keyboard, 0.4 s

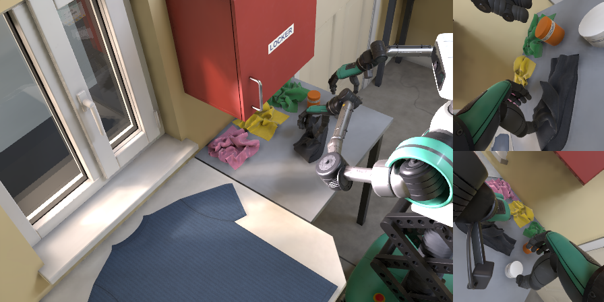R 340 1251 1427, 1 100 1, -94 0 33, 62, tips 15 8 124, 21 85 125, 4 85 126, -12 86 122, -28 88 109. L 204 1335 1314, -36 89 -28, 61 0 -79, 47, tips 15 -16 124, 21 -78 125, 4 -78 125, -13 -79 122, -28 -81 109. Base. Camera 2169, -7 73 68, 100 9 0

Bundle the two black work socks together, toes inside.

L> a19 r20 s19 i5 e3 l8 z12 thumb 0 5 0 index 0 -5 0 middle 0 -4 0 ring 0 -4 0 little 0 -5 0
